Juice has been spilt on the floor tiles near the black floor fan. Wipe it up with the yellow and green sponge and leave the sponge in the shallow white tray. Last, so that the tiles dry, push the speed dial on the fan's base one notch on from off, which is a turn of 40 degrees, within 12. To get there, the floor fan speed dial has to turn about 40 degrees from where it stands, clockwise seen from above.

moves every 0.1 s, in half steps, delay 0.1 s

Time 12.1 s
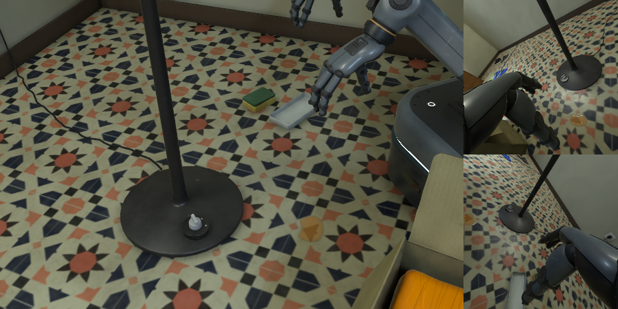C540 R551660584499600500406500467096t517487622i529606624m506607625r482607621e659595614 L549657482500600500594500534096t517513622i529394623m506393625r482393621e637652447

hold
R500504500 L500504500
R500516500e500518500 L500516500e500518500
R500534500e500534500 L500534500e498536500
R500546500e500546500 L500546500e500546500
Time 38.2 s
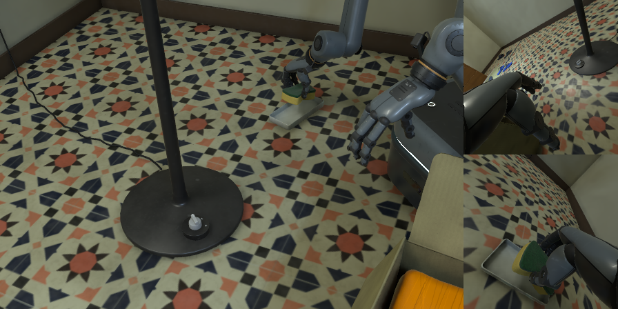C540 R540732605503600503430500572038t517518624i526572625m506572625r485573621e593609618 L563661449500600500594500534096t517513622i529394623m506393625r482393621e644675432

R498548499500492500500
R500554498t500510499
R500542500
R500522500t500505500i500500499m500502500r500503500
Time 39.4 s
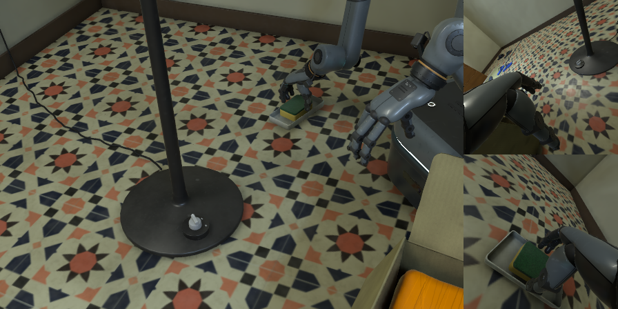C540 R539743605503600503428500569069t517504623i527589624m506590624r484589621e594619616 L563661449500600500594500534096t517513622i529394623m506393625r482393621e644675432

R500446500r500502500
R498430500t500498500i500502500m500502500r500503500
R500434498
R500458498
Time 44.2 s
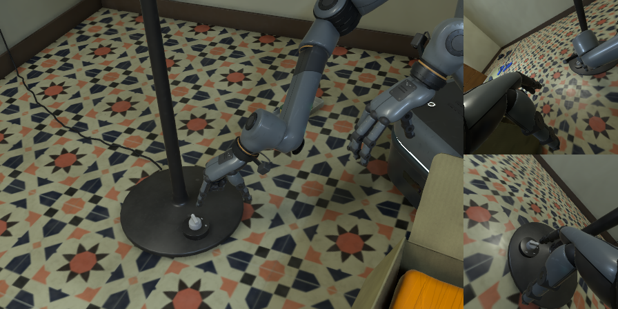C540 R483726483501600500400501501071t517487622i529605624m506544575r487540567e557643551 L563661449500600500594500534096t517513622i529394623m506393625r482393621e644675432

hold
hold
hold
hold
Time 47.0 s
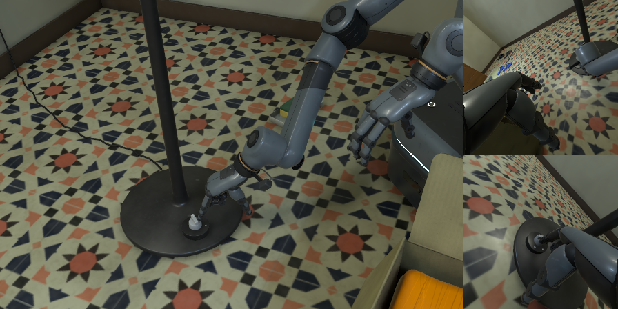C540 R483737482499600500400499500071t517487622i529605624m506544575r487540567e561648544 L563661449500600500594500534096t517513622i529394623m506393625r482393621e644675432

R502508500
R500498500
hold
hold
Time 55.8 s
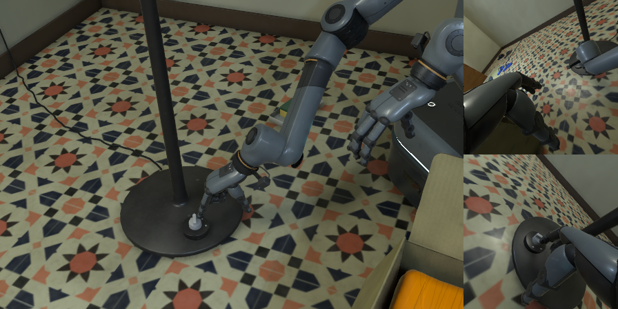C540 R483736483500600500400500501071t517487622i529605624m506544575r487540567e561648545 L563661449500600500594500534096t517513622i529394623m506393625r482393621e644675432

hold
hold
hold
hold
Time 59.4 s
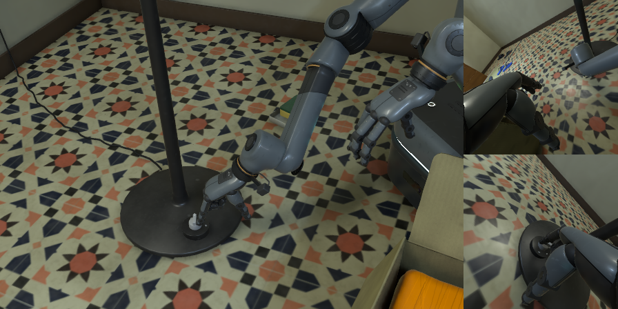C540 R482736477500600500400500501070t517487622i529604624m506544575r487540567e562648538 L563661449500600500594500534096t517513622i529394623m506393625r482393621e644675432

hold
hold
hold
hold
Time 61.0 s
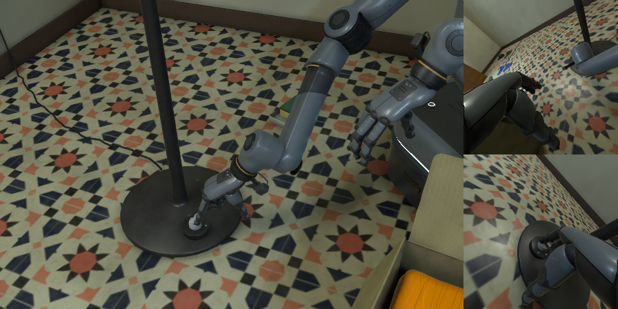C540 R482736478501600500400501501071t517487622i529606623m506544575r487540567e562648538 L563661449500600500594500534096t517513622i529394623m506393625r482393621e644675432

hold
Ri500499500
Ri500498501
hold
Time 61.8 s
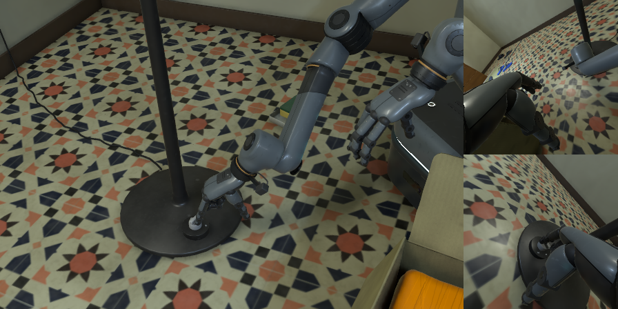C540 R482736478500600500400500501071t517487622i529605624m506544575r487540567e562648538 L563661449500600500594500534096t517513622i529394623m506393625r482393621e644675432

hold
hold
hold
hold
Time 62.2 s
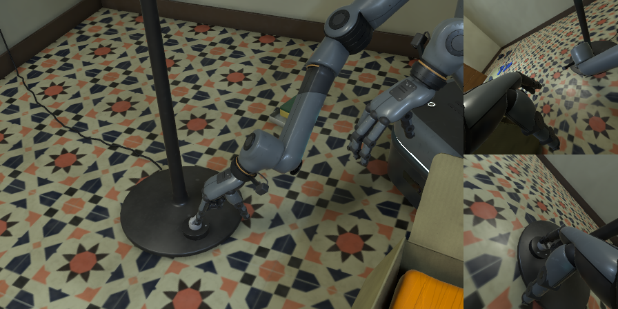C540 R482736478500600500400500501071t517487622i529605624m506544575r487540567e562648538 L563661449500600500594500534096t517513622i529394623m506393625r482393621e644675432

hold
hold
hold
hold
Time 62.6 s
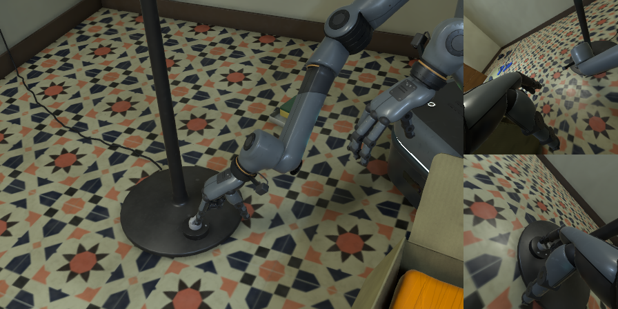C540 R482736478500600500400500501071t517487622i529605624m506544575r487540567e562648538 L563661449500600500594500534096t517513622i529394623m506393625r482393621e644675432

hold
hold
hold
hold
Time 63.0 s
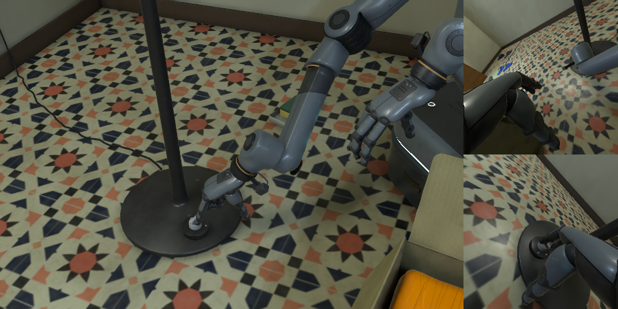C540 R482736478500600500400500501071t517487622i529605624m506544575r487540567e562648538 L563661449500600500594500534096t517513622i529394623m506393625r482393621e644675432

hold
hold
hold
hold
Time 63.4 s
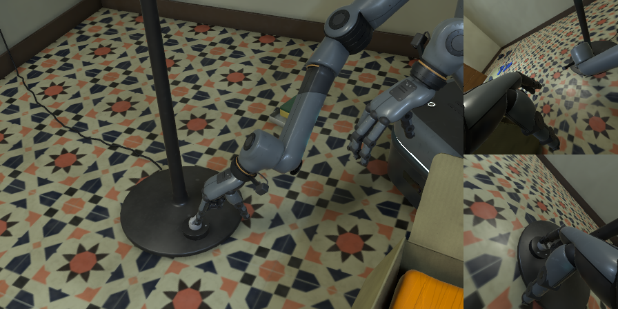C540 R482736478500600500400500501071t517487622i529605624m506544575r487540567e562648538 L563661449500600500594500534096t517513622i529394623m506393625r482393621e644675432

hold
hold
hold
hold
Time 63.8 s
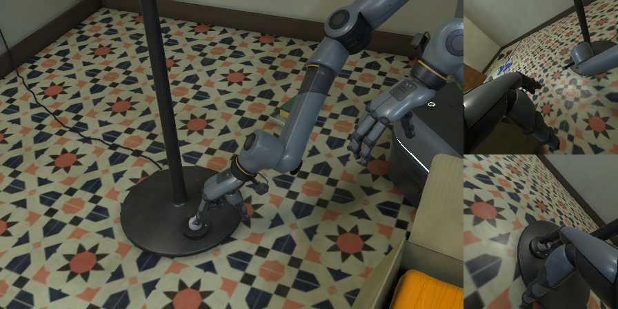C540 R482736478500600500400500501071t517487622i529605624m506544575r487540567e562648538 L563661449500600500594500534096t517513622i529394623m506393625r482393621e644675432

hold
hold
hold
hold
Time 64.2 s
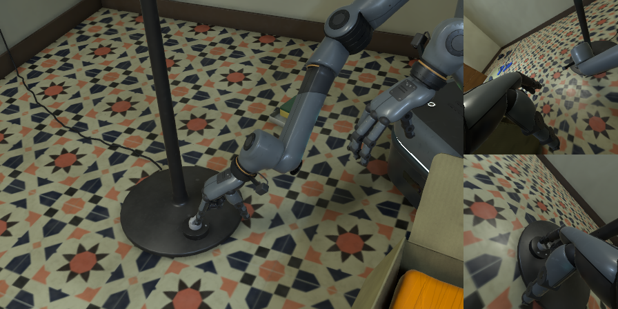C540 R482736478500600500400500501071t517487622i529605624m506544575r487540567e562648538 L563661449500600500594500534096t517513622i529394623m506393625r482393621e644675432

hold
hold
hold
hold
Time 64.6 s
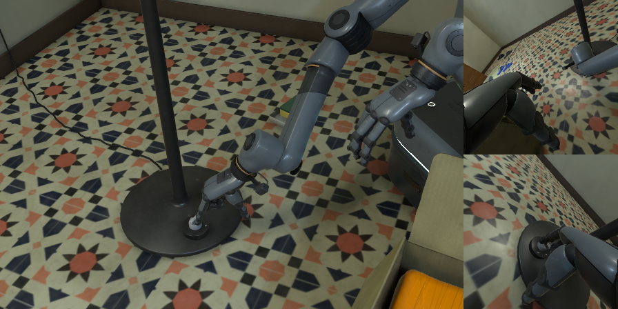C540 R482736478500600500400500501071t517487622i529605624m506544575r487540567e562648538 L563661449500600500594500534096t517513622i529394623m506393625r482393621e644675432

R503498505502490500500
R505496511504480499500
R504496516506470501500e486488538
R504496516506466501500e484484539
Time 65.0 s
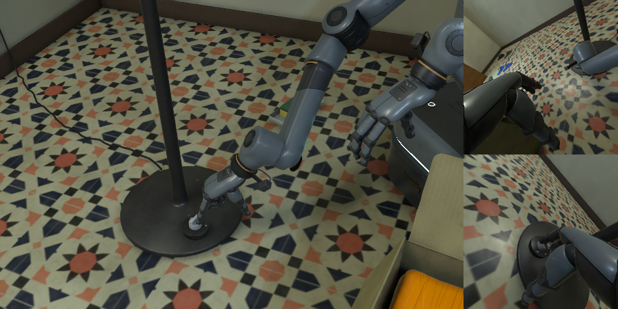C540 R482736479500600502400501491071t517487622i529605624m506544575r487540567e561648541 L563661449500600500594500534096t517513622i529394623m506393625r482393621e644675432

R500496518506464501500
R500498518506464501500
R498498519507464503500
R496498519507464503500
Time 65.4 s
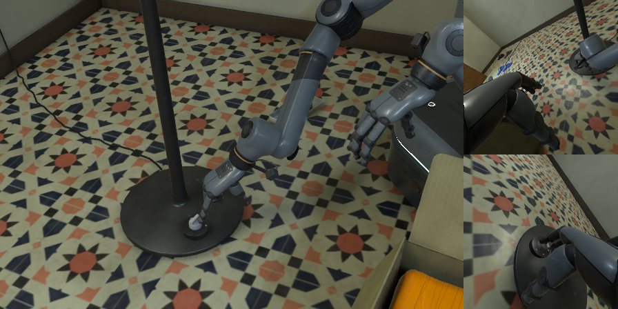C540 R482735483498600507406500465071t517487622i529605624m506544575r487540567e558644549 L563661449500600500594500534096t517513622i529394623m506393625r482393621e645675432

R494500520507464503500
R492500518507464503500
R490500519507466504500
R488500519505466505500
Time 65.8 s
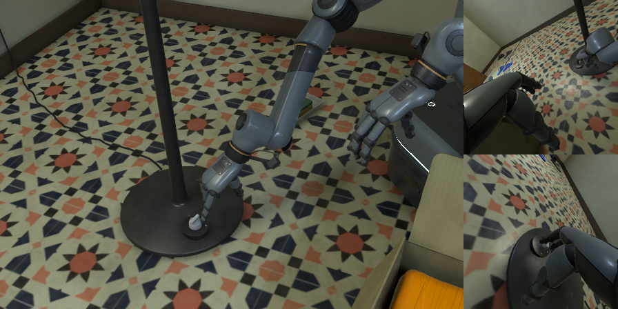C540 R481735488492599512419501441071t517487622i529605624m506544575r487540567e556641554 L563661449500600500594500534096t517513622i529394623m506393625r482393621e645675432

R488504519505464503500
R488502517505466503500
R491500512503474503500
R493500512501482504500
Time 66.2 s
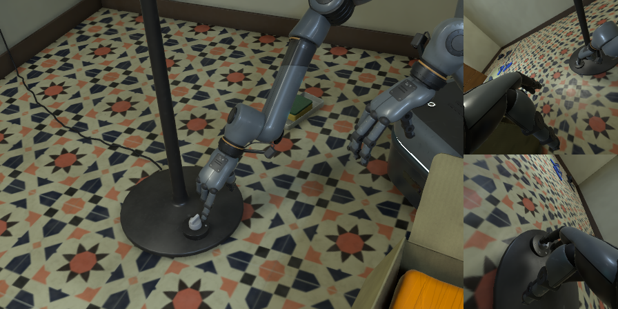C540 R478736491486598513437501423071t517487622i529605624m506544575r487540567e554637554 L563661449500600500594500534096t517513622i529394623m506393625r482393621e645675432

R496500507500490502500
hold
hold
hold
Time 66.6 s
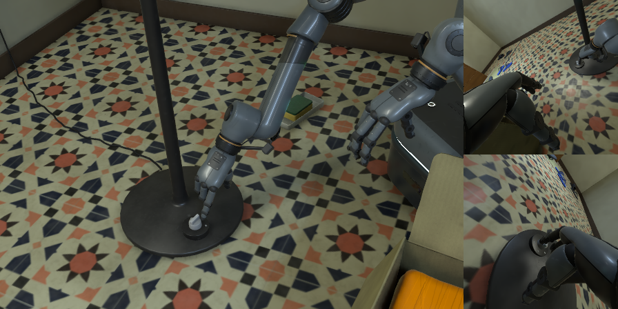C540 R477736492484598512442500419071t517487622i529605624m506544575r487540567e553635554 L563661449500600500594500534096t517513622i529394623m506393625r482393621e645675432

hold
hold
hold
hold
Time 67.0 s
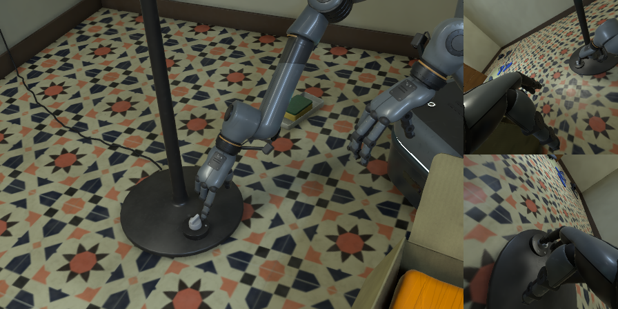C540 R477736492484598512442500419071t517487622i529605624m506544575r487540567e553635554 L563661449500600500594500534096t517513622i529394623m506393625r482393621e645675432

hold
hold
hold
hold
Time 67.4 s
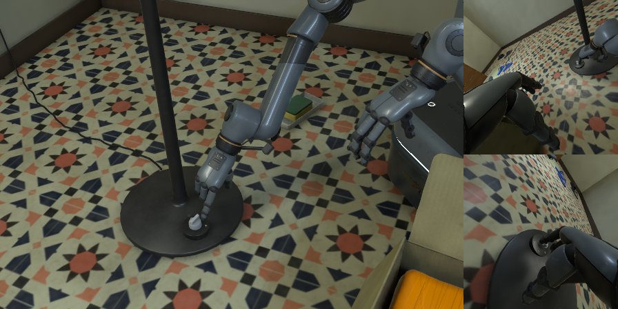C540 R477736492484598512442500419071t517487622i529605624m506544575r487540567e553635554 L563661449500600500594500534096t517513622i529394623m506393625r482393621e645675432

hold
hold
R500500500
hold
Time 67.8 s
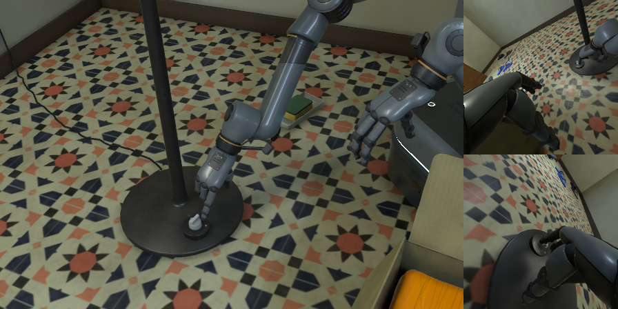C540 R477736492484598512442500419071t517487622i529605624m506544575r487540567e553635554 L563661449500600500594500534096t517513622i529394623m506393625r482393621e645675432

hold
hold
hold
hold
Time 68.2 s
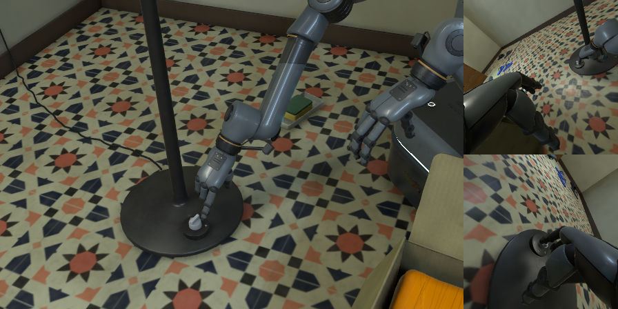C540 R477736492484598512442500419071t517487622i529605624m506544575r487540567e553635554 L563661449500600500594500534096t517513622i529394623m506393625r482393621e645675432

hold
hold
hold
hold
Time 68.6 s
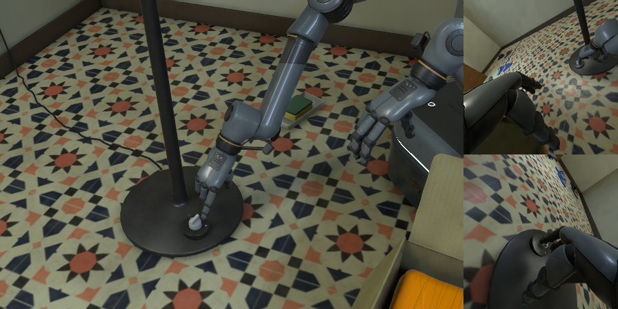C540 R477736492484598512442500419071t517487622i529605624m506544575r487540567e553635554 L563661449500600500594500534096t517513622i529394623m506393625r482393621e645675432

hold
hold
hold
hold
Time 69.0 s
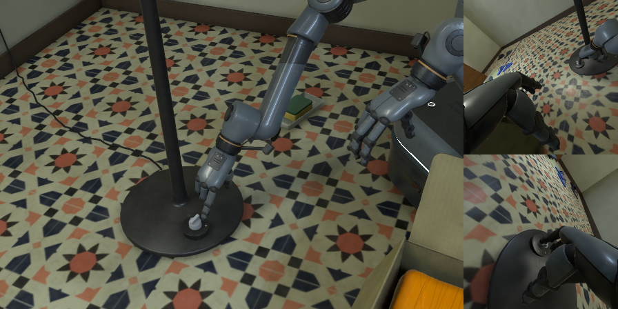C540 R477736492484598512442500419071t517487622i529605624m506544575r487540567e553635554 L563661449500600500594500534096t517513622i529394623m506393625r482393621e645675432

hold
R498500500
hold
R498500500
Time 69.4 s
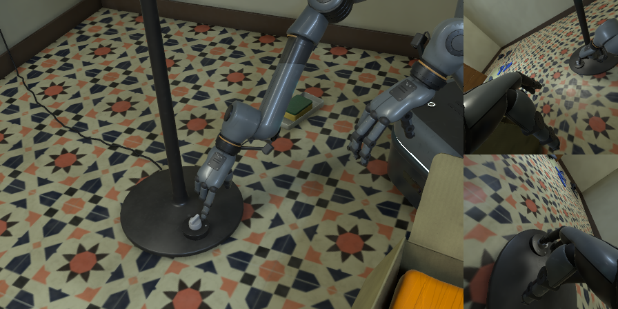C540 R477736492484598512442500419071t517487622i529605624m506544575r487540567e553635554 L563661449500600500594500534096t517513622i529394623m506393625r482393621e645675432

R497500503
hold
R499498502
R499500502
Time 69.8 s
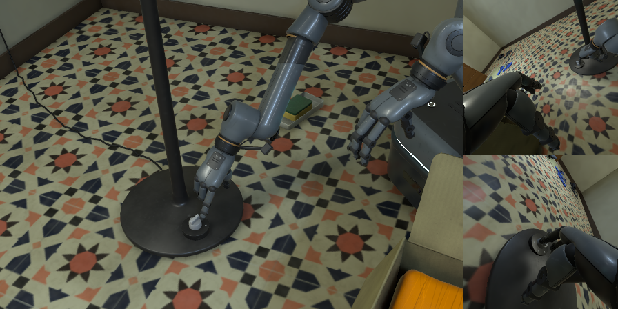C540 R476736493484598512442500419071t517487622i529605624m506544575r487540567e553635553 L563661449500600500594500534096t517513622i529394623m506393625r482393621e645675432

R497500503
hold
R498500500
R496500501
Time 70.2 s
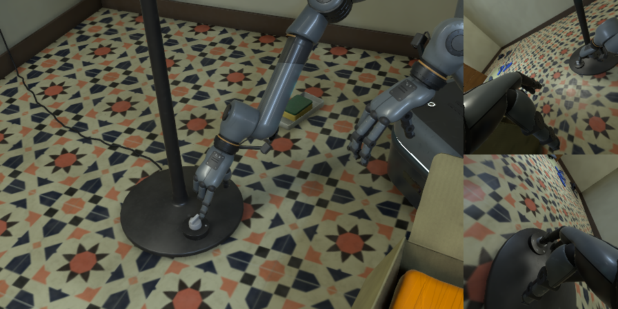C540 R476736493484598512442500419071t517487622i529605624m506544575r487540567e553635553 L563661449500600500594500534096t517513622i529394623m506393625r482393621e645675432

hold
R500500500
hold
hold
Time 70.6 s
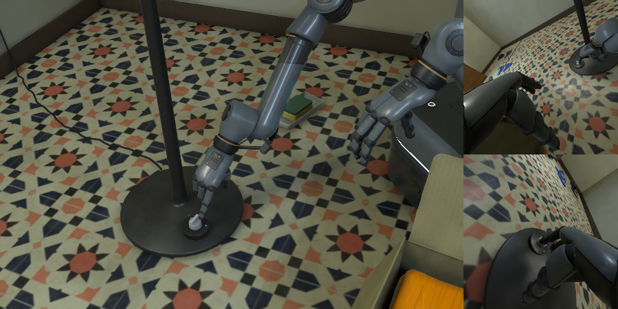C540 R476736493484598512442500419071t517487622i529605624m506544575r487540567e552635552 L563661449500600500594500534096t517513622i529394623m506393625r482393621e645675432

hold
hold
Ri500501500
hold
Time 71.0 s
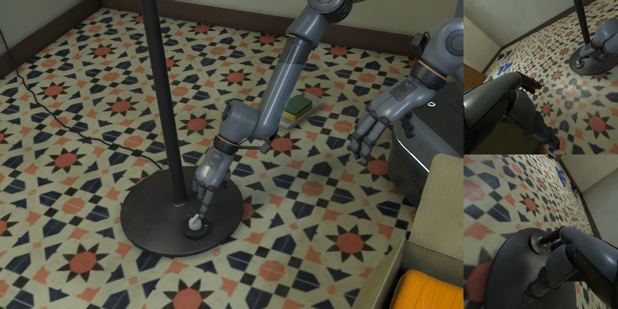C540 R476736493484598512442500419071t517487622i529605624m506544575r487540567e553635552 L563661449500600500594500534096t517513622i529394623m506393625r482393621e645675432

hold
R500498500
R499496502
hold
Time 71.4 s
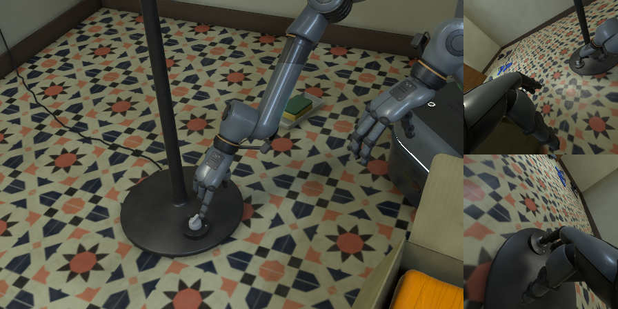C540 R476736493484598512442500419070t517487622i529605624m506544575r487540567e553635553 L563661449500600500594500534096t517513622i529394623m506393625r482393621e645675432

R499498504502500501500
R497498505
hold
R497500503i500502499
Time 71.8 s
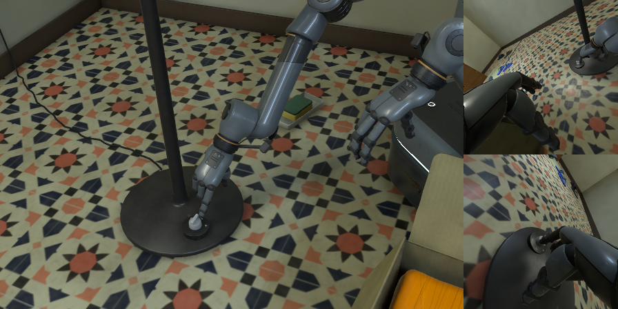C540 R475735494483598513442501419070t517487622i529605624m506544575r487540567e552635553 L563661449500600500594500534096t517513622i529394623m506393625r482393621e645675432

R499500502
Ri500501499
hold
R504500499
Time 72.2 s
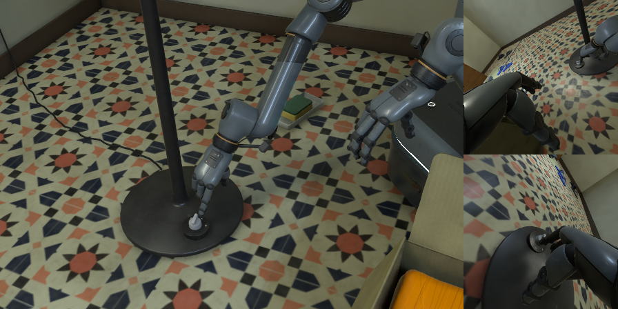C540 R475735495483598513442501419069t517487622i529602625m506544575r487540567e552634553 L563661449500600500594500534096t517513622i529394623m506393625r482393621e645675432

R506500499
hold
hold
hold
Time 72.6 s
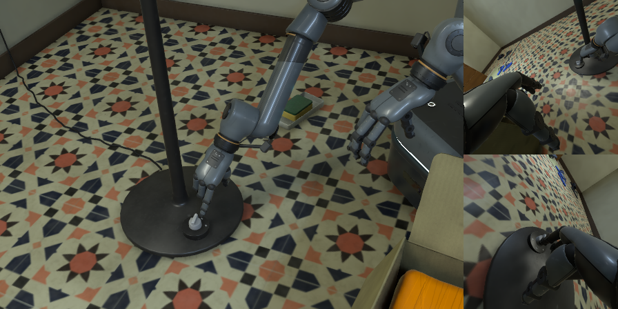C540 R475735495483598513442501419069t517487622i529601625m506544575r487540567e553635554 L563661449500600500594500534096t517513622i529394623m506393625r482393621e645675432

hold
hold
hold
hold
